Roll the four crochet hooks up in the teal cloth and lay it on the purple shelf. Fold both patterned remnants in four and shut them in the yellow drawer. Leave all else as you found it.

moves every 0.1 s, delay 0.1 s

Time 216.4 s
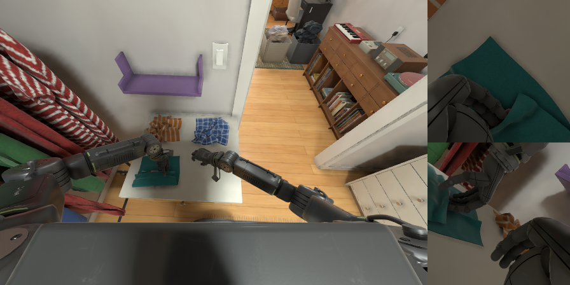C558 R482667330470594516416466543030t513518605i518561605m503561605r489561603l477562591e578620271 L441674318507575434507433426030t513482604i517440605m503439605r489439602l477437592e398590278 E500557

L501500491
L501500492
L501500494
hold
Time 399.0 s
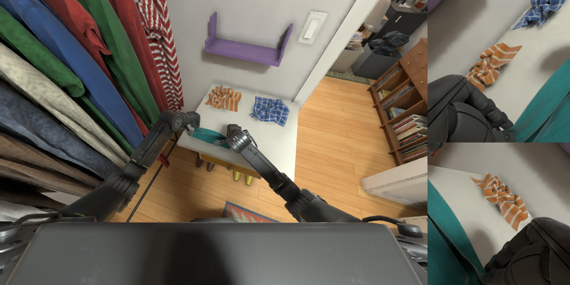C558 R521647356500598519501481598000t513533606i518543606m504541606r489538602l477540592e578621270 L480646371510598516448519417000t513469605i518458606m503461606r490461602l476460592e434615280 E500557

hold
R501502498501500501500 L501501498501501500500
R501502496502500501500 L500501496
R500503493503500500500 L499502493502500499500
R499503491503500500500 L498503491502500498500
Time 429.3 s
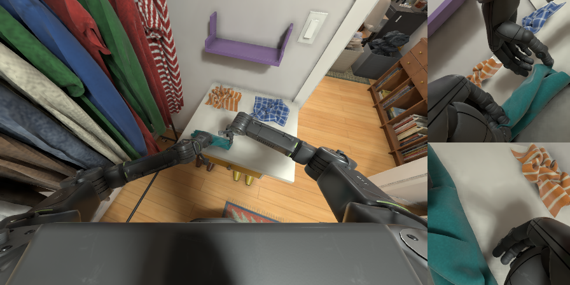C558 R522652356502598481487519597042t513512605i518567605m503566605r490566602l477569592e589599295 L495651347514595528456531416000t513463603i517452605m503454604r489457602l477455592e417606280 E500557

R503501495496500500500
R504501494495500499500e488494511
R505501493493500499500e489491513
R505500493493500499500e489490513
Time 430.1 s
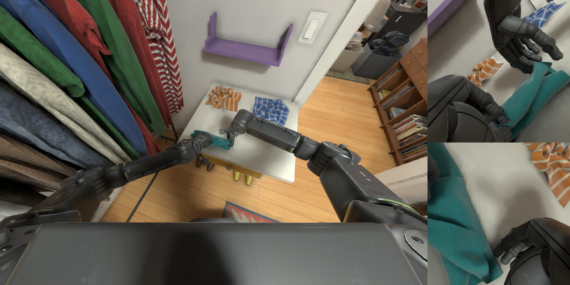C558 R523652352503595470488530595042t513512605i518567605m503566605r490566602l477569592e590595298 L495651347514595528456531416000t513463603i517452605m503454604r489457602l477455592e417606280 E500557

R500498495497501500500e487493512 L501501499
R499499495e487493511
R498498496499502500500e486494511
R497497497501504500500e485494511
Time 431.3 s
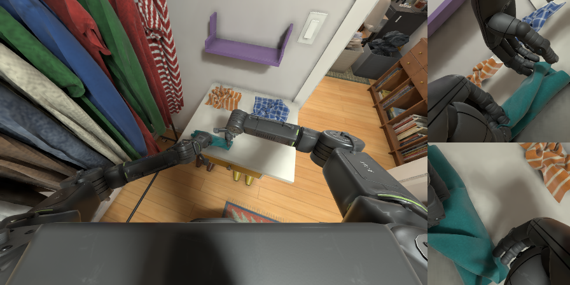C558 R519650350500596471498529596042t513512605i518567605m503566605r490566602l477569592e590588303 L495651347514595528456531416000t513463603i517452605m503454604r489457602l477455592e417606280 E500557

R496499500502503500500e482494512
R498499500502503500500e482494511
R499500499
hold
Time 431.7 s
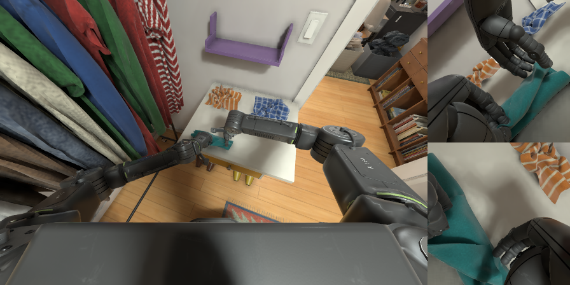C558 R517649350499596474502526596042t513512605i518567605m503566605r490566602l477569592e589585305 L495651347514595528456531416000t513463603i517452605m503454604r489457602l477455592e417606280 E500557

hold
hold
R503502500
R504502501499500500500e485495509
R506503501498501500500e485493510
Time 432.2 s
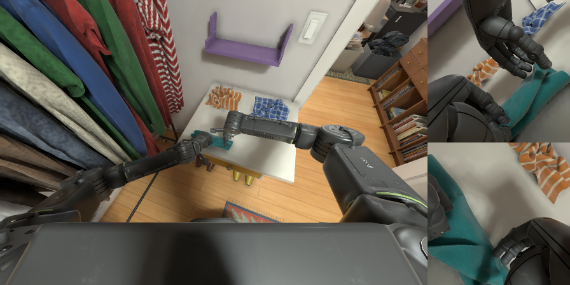C558 R517649350499597474503526597042t513512605i518567605m503566605r490566602l477569592e589585305 L495651347514595528456531416000t513463603i517452605m503454604r489457602l477455592e417606280 E500557

R507504502497502500500e486492510
R508505502496502501500e485496509
R508504503496502501500
R507505500496503500500
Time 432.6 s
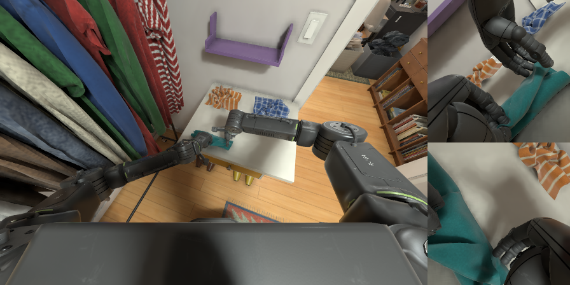C558 R519650351498596471505529596042t513512605i518567605m503566605r490566602l477569592e589582306 L495651347514595528456531416000t513463603i517452605m503454604r489457602l477455592e417606280 E500557

R505505497496503500500
R503505494496503500500
R502504494496503501500e484497508
R501503494e485494509
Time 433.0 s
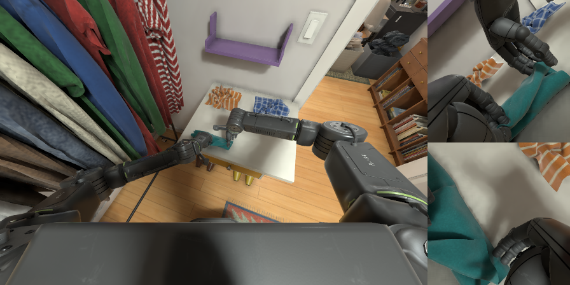C558 R520651350497594466508534594042t513512605i518567605m503566605r490566602l477569592e589582306 L495651347514595528456531416000t513463603i517452605m503454604r489457602l477455592e417606280 E500557

R500501494498501500500e485492510
R500500493
R500500493499500500500
R500500493
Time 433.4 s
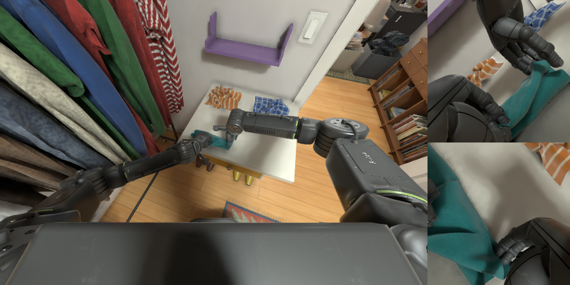C558 R520651349496593464509536593042t513512605i518567605m503566605r490566602l477569592e588580307 L495651347514595528456531416000t513463603i517452605m503454604r489457602l477455592e417606280 E500557

R499499493e485495508
R499498494e484491510
R498496496501500500500e483490511
R498495497502500500500e485493509
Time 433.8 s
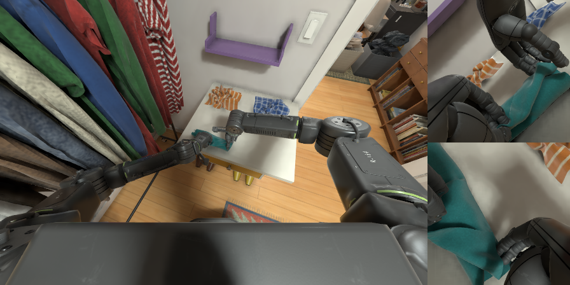C558 R519651347496593463509537593042t513512605i518567605m503566605r490566602l477569592e589579308 L495651347514595528456531416000t513463603i517452605m503454604r489457602l477455592e417606280 E500557

R497495498
R498495498502500500500
R497496498502500500500
R497496499503500500500
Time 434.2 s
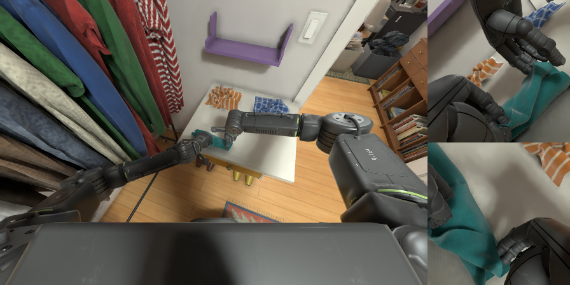C558 R518649346496594465509535593042t513512605i518567605m503566605r490566602l477569592e589577308 L495651347514595528456531416000t513463603i517452605m503454604r489457602l477455592e417606280 E500557

R497497500503500500500e481493510
R497497500e480490511
R498498500502500500500e480490511
hold
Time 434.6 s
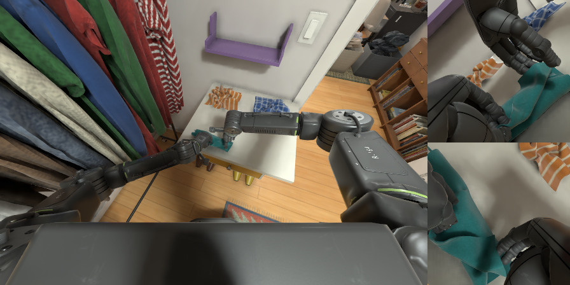C558 R517647346496595468510532594042t513512605i518567605m503566605r490566602l477569592e588575310 L495651347514595528456531416000t513463603i517452605m503454604r489457602l477455592e417606280 E500557

hold
hold
R501501500t500505500i500497500m500497500r500497500l500498500
R501502501500499500500t500507500i500495500m500495500r500495500l500496500
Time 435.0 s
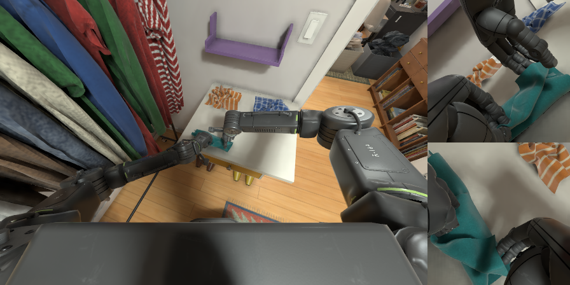C558 R516647346496595469510531595042t513512605i518567605m503566605r490566602l477568592e587573310 L495651347514595528456531416000t513463603i517452605m503454604r489457602l477455592e417606280 E500557

R502503502501499500500i500495500m500495500r500495500
R502503503t500505500i500495500m500495500r500494500l500496500
R502503503501499500500t500505500i500495500m500495500r500494500l500496500
R502503503501499500500i500495500m500495500r500494500l500496500
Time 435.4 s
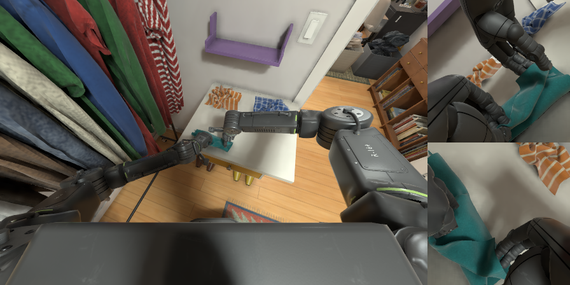C558 R516648348497595470508530595026t513520605i518560605m503559605r490559603l477563592e587574310 L495651347514595528456531416000t513463603i517452605m503454604r489457602l477455592e417606280 E500557

R502503503502499500500t500505500i500495500m500495500r500494500l500496500
R501503502502499500500t500504500i500495500m500495500r500494500l500496500
R501502501502499500500t500504500i500495500m500495500r500494500l500495500
R501502501502499500500t500505500i500495500m500495500r500494500l500495500
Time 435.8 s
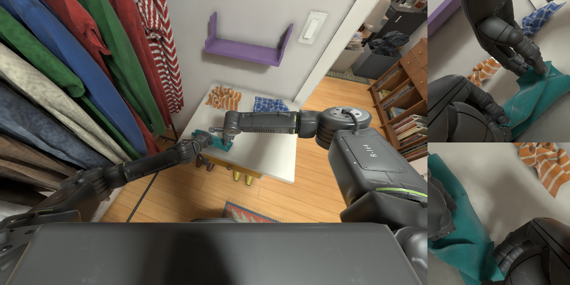C558 R516649349497596472507529596017t513525605i518554605m503554605r490552603l477559592e587574310 L495651347514595528456531416000t513463603i517452605m503454604r489457602l477455592e417606280 E500557

R501502501502499500500t500505500i500495500m500495500r500494500l500494500
R501502501502500500500t500505500i500495500m500495500r500494499l500494500
R501501501502500500500t500505500i500495500m500495500r500494499l500494500
R502501501502500500500t500505500i500495500m500495500r500494500l500494500
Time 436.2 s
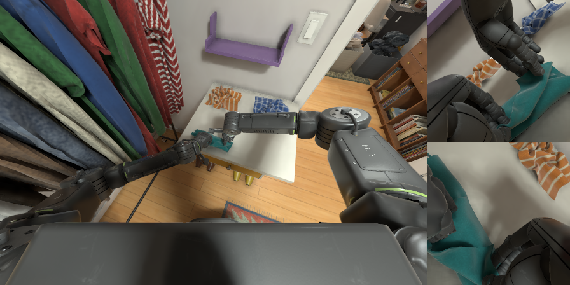C558 R516649350498597474507526596004t513531605i518548606m503547605r490544602l477550592e586574310 L495651347514595528456531416000t513463603i517452605m503454604r489457602l477455592e417606280 E500557

R502501500502499500500t500506500i500494500m500495500l500494500
R502502500t500506500i500494500m500494500r500496500l500494500
Rt500507499i500493498m500494499l500494500
Ri499496499m500499499l501495500
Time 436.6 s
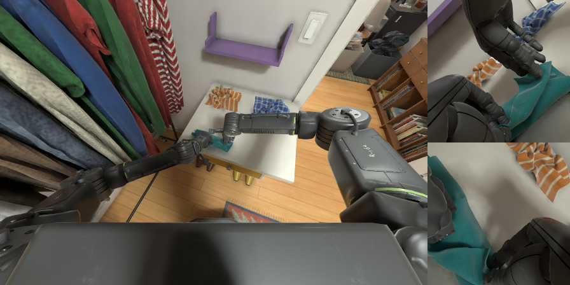C558 R516649350498597475506525597000t513534606i518544606m503542606r490539602l476544592e587575310 L495651347514595528456531416000t513463603i517452605m503454604r489457602l477455592e417606280 E500557

Rt501513496i499493497m500497498
Rt501517494i499490496m501495497
Rt501518494
hold
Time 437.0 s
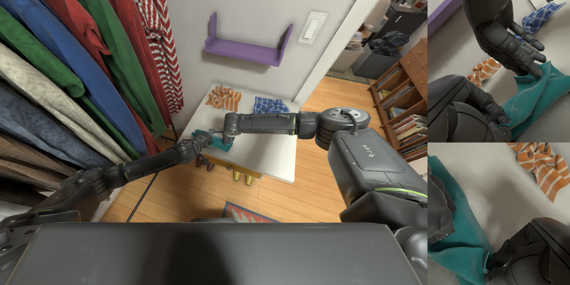C558 R516649350498597476506525597000t513535606i519543606m504542606r490538602l477540592e586575310 L495651347514595528456531416000t513463603i517452605m503454604r489457602l477455592e417606280 E500557

Rm500495498
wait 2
R502500497503499500500
R502499496506499500500
R504498493510497499500
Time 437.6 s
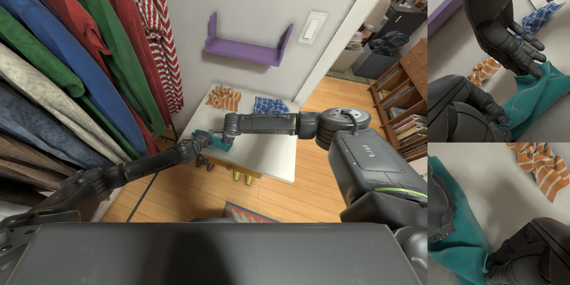C558 R516649350498597477505523597000t513536606i519543606m503542606r490538602l477540592e587575310 L495651347514595528456531416000t513463603i517452605m503454604r489457602l477455592e417606280 E500557

R504497491513497499500
R504498489514496499500
R504499489515496500500
R504501488515496500500e493504502
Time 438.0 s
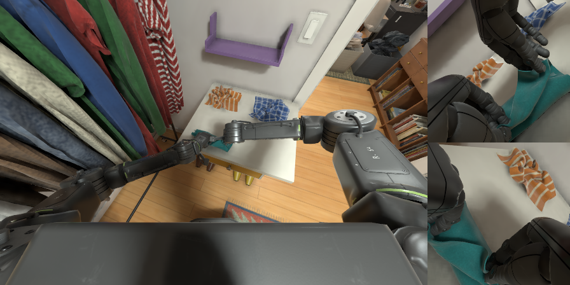C558 R517648347500600492502508600000t513536606i519543606m503542606r490538602l477540592e590575309 L495651347514595528456531416000t513463603i517452605m503454604r489457602l477455592e417606280 E500557

R503501488515497500500e491506502
R503501488514497500500
R503502488514497500500
R502504489514497501500
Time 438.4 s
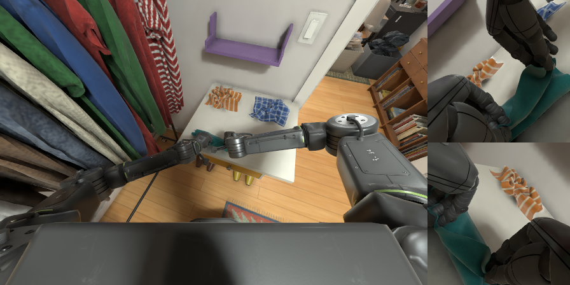C558 R518648344500600510498490600000t513536606i519543606m503542606r490538602l477540592e592577307 L495651347514595528456531416000t513463603i517452605m503454604r489457602l477455592e417606280 E500557

R502506490515498501500
R502507490515498501500
R501508491515498501500
R501507492513498501500
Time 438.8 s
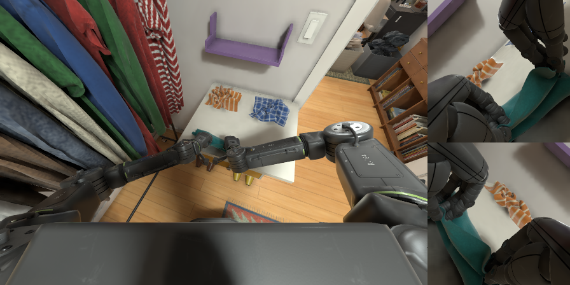C558 R518650341498596529495471596000t513536605i519543606m503542606r490538602l477540592e593583304 L495651347514595528456531416000t513463603i517452605m503454604r489457602l477455592e417606280 E500557

R501506494510498501500e483510504
R502504496e484506505
hold
hold
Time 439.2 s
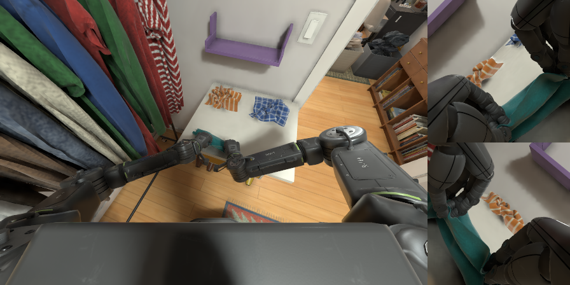C558 R518651340496593537493463593000t512536605i519543606m503542606r490538602l477540592e593584303 L495651347514595528456531416000t513463603i517452605m503454604r489457602l477455592e417606280 E500557

hold
hold
L502501499e492505486
Le498515475
Le503522468
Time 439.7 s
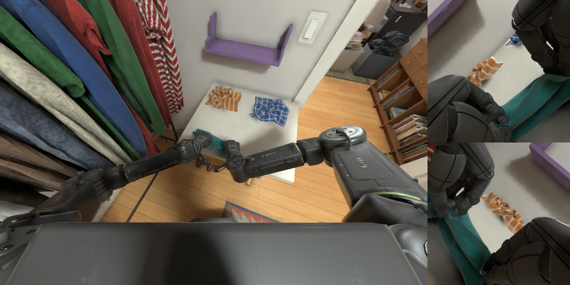C558 R518651340496593537493463593000t512536605i519543606m503542606r490538602l477540592e593584303 L496651347514595528456531416000t513463603i517452605m503454604r489457602l477455592e417607280 E500557

Le507523465
Le510523464
Le512521466
Le507514475
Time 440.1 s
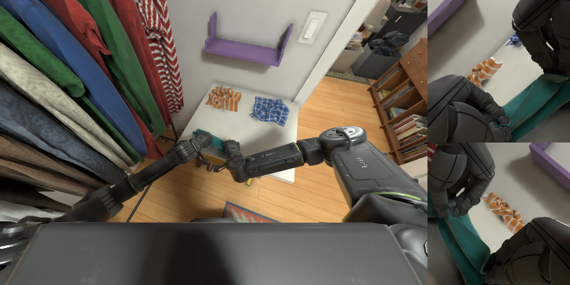C558 R518651340496593537493463593000t512536605i519543606m503542606r490538602l477540592e593584303 L496651347515595527456531416000t513463603i517452605m503454604r489457602l477455592e423616270 E500557

hold
hold
L501501500
hold
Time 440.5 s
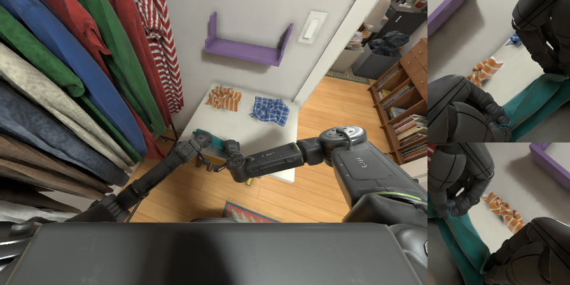C558 R518651340496593537493463593000t512536605i519543606m503542606r490538602l477540592e593584303 L495651347514595528456531416000t513463603i517452605m503454604r489457602l477455592e428620264 E500557

hold
R501501499
Re491515496
Re498531482
Re501543470
Re499547464
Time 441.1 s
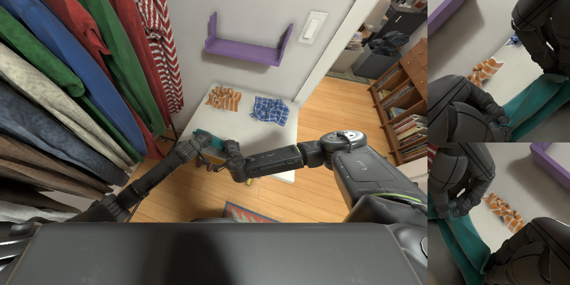C558 R517651340497593537493463593000t512536605i519543606m503542606r490538602l477540592e596592297 L495651347514595528456531416000t513463603i517452605m503454604r489457602l477455592e428620264 E500557

Re494547461
Re488546460 L501501499
Re483545458
Re477544457
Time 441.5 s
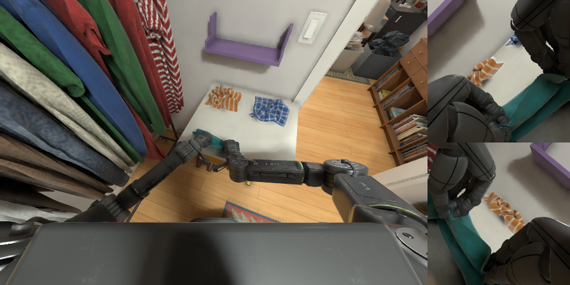C558 R517651340496593537493463593000t512536605i519543606m503542606r490538602l477540592e598603286 L495651347514595528456531416000t513463603i517452605m503454604r489457602l477455592e428620264 E500557

Re472542455
Re465540454
Re459537453
Re457532458
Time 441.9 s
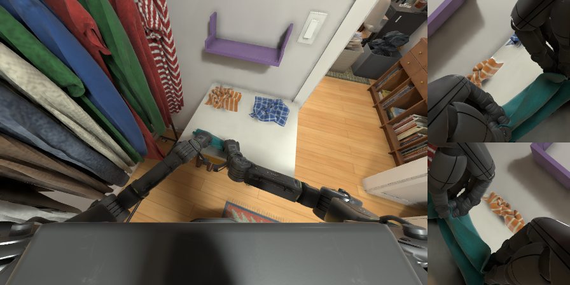C558 R517651340496593536493463593000t512536605i519543606m503542606r490538602l477540592e594616269 L495651347514595528456531416000t513463603i517452605m503454604r489457602l477455592e428620264 E500557

hold
Re474512489
hold
hold
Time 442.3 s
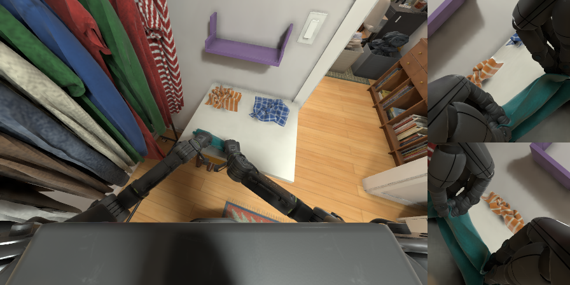C558 R518651340496593537493463593000t512536605i519543606m503542606r490538602l477540592e586623256 L495651348514595528456531416000t513463603i517452605m503454604r489457602l477455592e428620265 E500557

hold
hold
R501502498501501500500t501512496i498494498m501498498r499503501l499502500 L501502499t501496498i500503499m500499500r500498500l500498500
R501503497502501500500t500498499i499505500m500508500r499510501l498510501 L501503498501500499500t500507501i500495500m500492501r500490501l498491501
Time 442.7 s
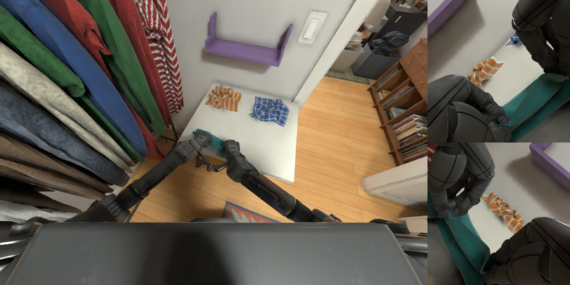C558 R518651340496593537493463593000t512536605i519543606m503542606r490538602l477540592e586623256 L495651348514595528456531416000t513463603i517452605m503454604r489457602l477455592e428620265 E500557

R501504496502502500500t500484500i499513500m500517500r499518501l498520501 L500505498502501499500t500518502i500487501m500486501r500485500l499486501
R501505495503502500500t500479499i500519499m500520500r500523500l500520500 L500506497503501498500t500520502i500485501m500485501r500483500l501486500
R500506494503502500500t501480499i499517499r501516499l501512499 L499507497504501498500t500515501r500489499l501490499
R500506494504502500500t500490499i499510499l501506499 L499507497504501498500r500493500l501493499
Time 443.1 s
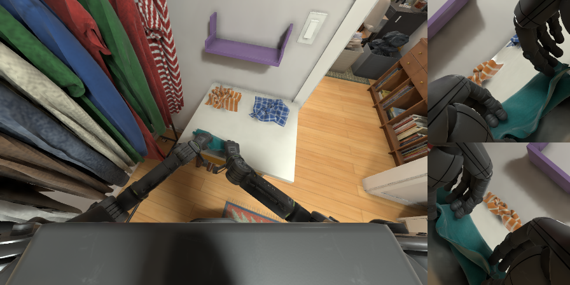C558 R518652339498592540495460592024t512521605i518557605m503559606r489559603l476559593e585624255 L495652347516594530456534417028t513480605i518440606m503439605r489441603l476441593e428621263 E500557

R500506493504503500500i499503500l501505499 L499507497504501499500r500497500l500495499
R500506494503503500500 L499508496503501499500
R500507493503503500500 L499510495503501499500
R499508492503503500500 L498510494503502498500
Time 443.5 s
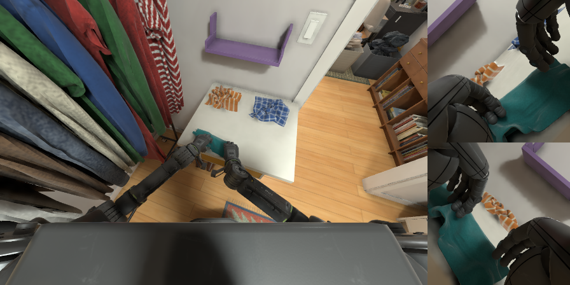C558 R517654338499590543498457590036t512515604i517563605m503564606r490563602l477565592e584625252 L494654346518592534456538419035t513484605i518437606m503437605r489436602l476435592e427621260 E500557

R498509492503504501500t500501500 L498511493
R498509492502504501500 L498510493502501499500
R498509492502504500500 L499511492502500499500
R498509492502503500500 L498510492
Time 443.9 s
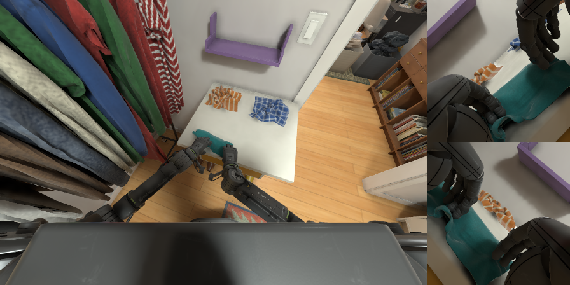C558 R516656335500589546502454589035t513516604i517563605m503564606r490563602l477566592e581626249 L493658344520591536455541421035t513484605i518437606m503437605r489436602l476435591e426622257 E500557

R497510491502503500500 L498508492
R497510491501503500500 L497506490
R497509490501503500500 L496504489
R497507490 L496504489
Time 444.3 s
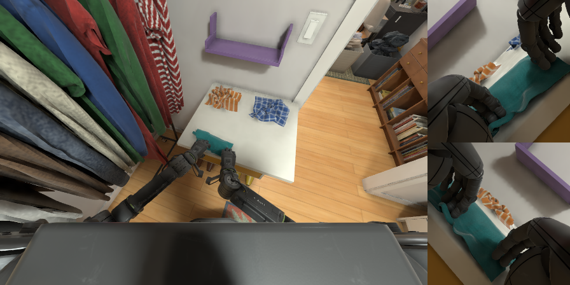C558 R515659332502588548506452587035t513516604i517563605m503564606r490563602l477566592e578627245 L492660341521591537455542421035t513484605i518437606m503436605r489436602l476435591e425622252 E500557

R497506489501502500500 L496503489
R497505489 L496502489
R497504488500501500500 L496502489
R497502488 L497501489
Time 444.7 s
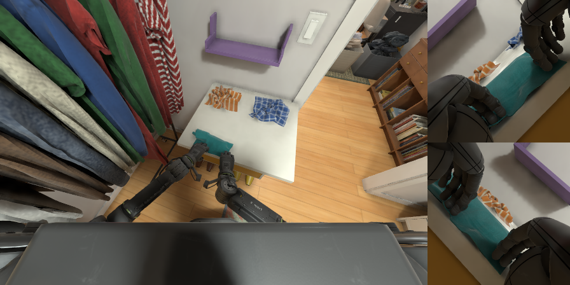C558 R513661329503587549507451587035t513516604i517563605m503564606r490563602l477566592e577627243 L490661338521591537455542421035t513484605i518437606m503436605r489436602l476435591e424622250 E500557

R497501490 L497501490
R498501492 L498501492
R500502495
hold
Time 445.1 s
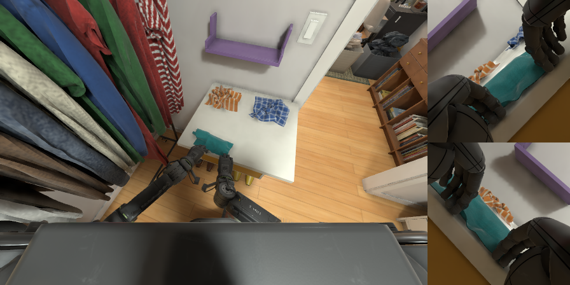C558 R512661326503587548507452587035t513516604i517563605m503564606r490563602l477566592e576627241 L489660335521591537455543421035t513484605i518437606m503436605r489436602l476435591e423622247 E500557

hold
hold
R503497499499500500500t500502500i500498500m500497500r500498500l500497500 L501499499t500502500i500498500m500498500r500498500l500498500
R504493500498499500500t500504500m500498500 L502495499t500508500i500493500m500493500r500493500l500492500
R506488501497498500500t500502500m500498500r500498500l500498500 L502490499499499501500t500513500i500487500m500488500r500487500l501491500
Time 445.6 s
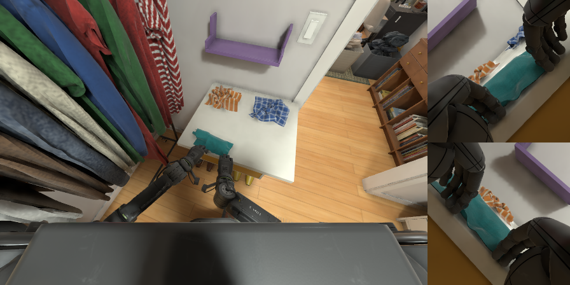C558 R512661326503588548507452587034t513516604i517563605m503563606r490563602l477565592e576627241 L489660335521591537455542421036t513485605i518436606m503436605r489436602l476434591e422622247 E500557

R507485502496497501500t500503500i500498500m500498500e497501509 L503486499498499501500t500517500i500484500m500484500r500484500l501489498
R508483502496497501500t500499500i500499500m500499500e498501510 L503485500497499502500t500518499i500483499m500483500r500485499l501489496
R509482502495497501500e499500511 L503484500m500487500r500488499l500490496
R514484504495495500500t500499500 L503485501497499502500i500494499
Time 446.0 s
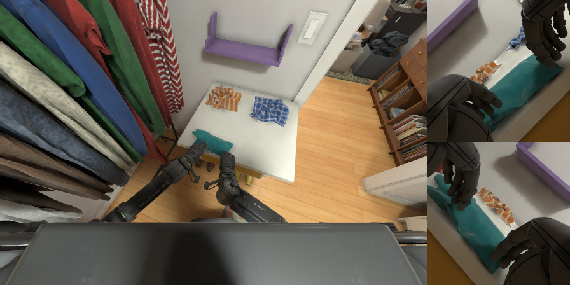C558 R514655326502590544505456589029t513519604i517560605m503560606r490561602l477563592e579627242 L489656335520591535456540420071t512503605i518418606m503419606r489419603l477421590e422621248 E500557

R519486507495491499500 L504485503496499502500r500496500
R525488511495488499500 L507486508495500503500l499498499
R529490514494485499500 L509487513494500504500
R532491515494484500500 L510489517492500504500l500498499
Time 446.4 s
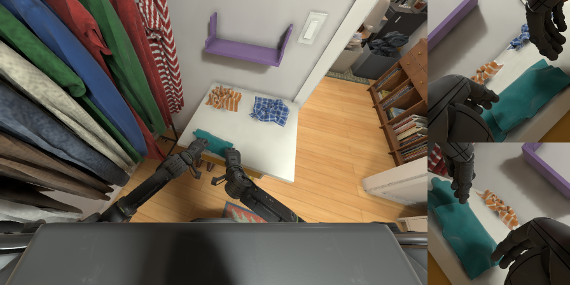C558 R519650329499592539496461592030t513518604i517560605m503560606r490561602l477563592e587624246 L490651336517593531455536418080t512509604i518412605m503412606r489411602l477415587e422621253 E500557

R532492515494483499500 L510489518492500505500
R532492515494483499500 L510489518492500505500
R532492516494483500500 L510489517492500505500
R530495517497483501500 L510491517492500504500
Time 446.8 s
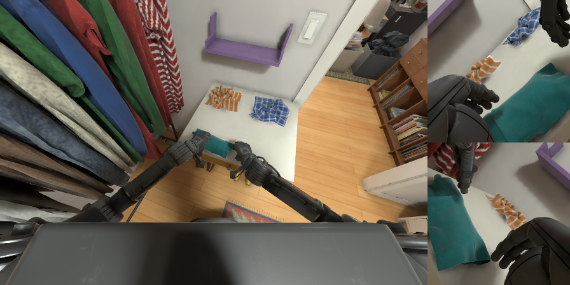C558 R529647334493595531477468592030t513518604i517560605m503560606r490561602l477563592e603615253 L492646342512597523454525415080t512509604i518412605m503412606r489411602l477413586e425619264 E500557

R527499518500482502500 L510494516493500504500
R525502520502482502500 L510498516493500504500
R524504521504482503500 L510501515494500504500
R523504521504482503500 L510502515494500503500
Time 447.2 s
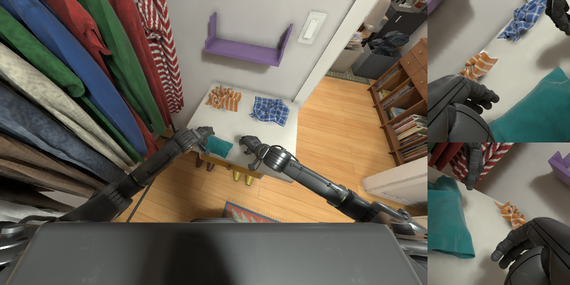C558 R538646340486595527458470586030t513518604i517560605m503560606r490561602l477563592e615603259 L495644348507599513453515413080t512509604i518412605m503412606r489411602l477413586e429617273 E500557

R523505521505481504500 L510502515494500503500
R522505521504481504500 L510502515494500503500
R521505523505482504500 L510502515494500504500
R518504521504485504500 L508502512495500503500
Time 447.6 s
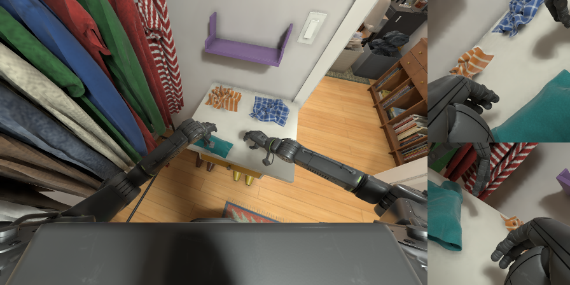C558 R544647347476593527441464572030t513518604i517560605m503560606r490561602l477563592e621591268 L498644353503600506452507412080t512509604i518412605m503412606r489411602l477413586e435615281 E500557

R520502518503490502500 L506502509496500502500
R518501512502494500500 L504501504
R513501506
L502500499
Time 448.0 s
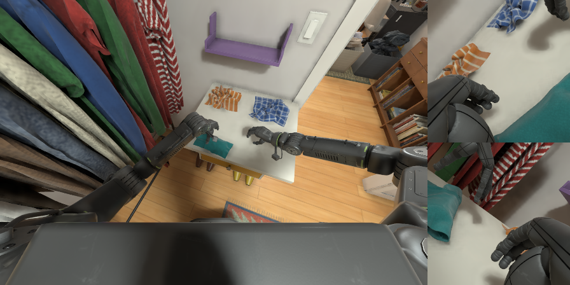C558 R549647353469591528433459562030t513518604i517560605m503560606r490561602l477563592e621573283 L500645356501600500452501412080t512509604i518412605m503412606r489411602l477413586e439613285 E500557

R504501501
hold
hold
hold
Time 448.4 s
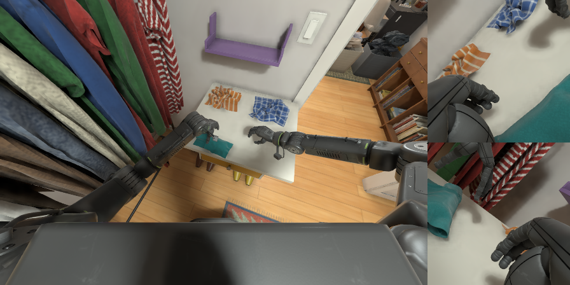C558 R550647354469591528432459561030t513518604i517560605m503560606r490561602l477563592e620572284 L500645357500600500452501412080t512509604i518412605m503412606r489411602l477413586e439613285 E500557

hold
R502501501
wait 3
L502504500t500496501i500505501m500504500r500505500l500503502
L502508500
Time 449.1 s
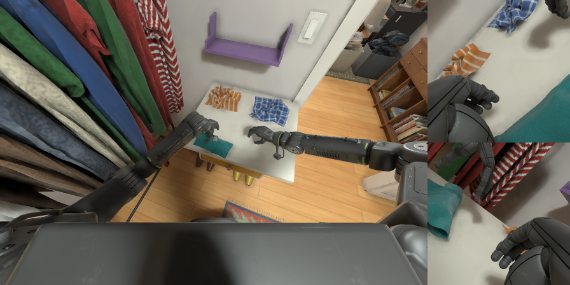C558 R550648354470591527432459561030t513518604i517560605m503560606r490561602l477563592e621572284 L500645357500600500452501412080t512509604i518413605m503412606r489411602l477413586e439613285 E500557

L502512500i500503500l500503502
L502515500t500496501i500501500m500499500
L503517501t500491502i500503501m501500500
L503518501t500499500i500501500
